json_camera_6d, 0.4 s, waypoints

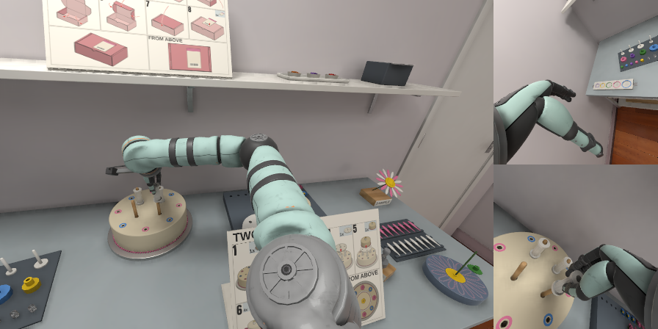R -298 77 676, -10 86 50, -11 -51 85, 11, tips 12 26 104, 20 47 105, 5 52 105. L -493 193 -206, -8 87 48, 91 27 -32, 81, tips 13 10 103, 18 -89 104, 3 -90 105. Base. Head -66 27. Camera 616, 8 -87 -48
{"right": {"position": [-0.298, 0.077, 0.676], "rotation": [-0.989, -0.029, -0.147, -0.113, -0.507, 0.854], "gripper": 0.011, "thumb": [0.012, 0.026, 0.104], "index": [0.020, 0.047, 0.105], "middle": [0.005, 0.052, 0.105]}, "left": {"position": [-0.493, 0.193, -0.206], "rotation": [0.409, -0.410, 0.815, 0.909, 0.265, -0.323], "gripper": 0.081, "thumb": [0.013, 0.010, 0.103], "index": [0.018, -0.089, 0.104], "middle": [0.003, -0.090, 0.105]}, "base": [0.000, 0.000, 0.000], "head": [-1.149, 0.468]}

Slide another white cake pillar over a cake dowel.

{"right": {"position": [-0.301, 0.110, 0.693], "rotation": [-0.989, -0.029, -0.147, -0.113, -0.507, 0.854], "gripper": 0.000, "thumb": [0.013, 0.036, 0.102], "index": [0.019, 0.042, 0.103], "middle": [0.005, 0.047, 0.103]}, "left": {"position": [-0.493, 0.193, -0.206], "rotation": [0.409, -0.409, 0.815, 0.909, 0.265, -0.323], "gripper": 0.081, "thumb": [0.013, 0.010, 0.103], "index": [0.018, -0.089, 0.104], "middle": [0.003, -0.090, 0.105]}, "base": [0.000, 0.000, 0.000], "head": [-1.148, 0.468]}
